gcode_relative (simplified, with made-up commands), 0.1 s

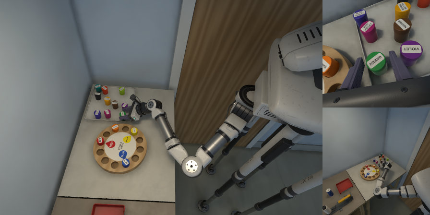R 842 87 49, 79 13 -60, 15 -99 -2, 49. Base. Camera 483 683 1029, 14 -59 -80, -94 -33 8

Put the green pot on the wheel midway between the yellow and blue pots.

G91 G1 X0.0 Y0.0 Z0.0 A0.0 B0.0 C0.0 S29.5
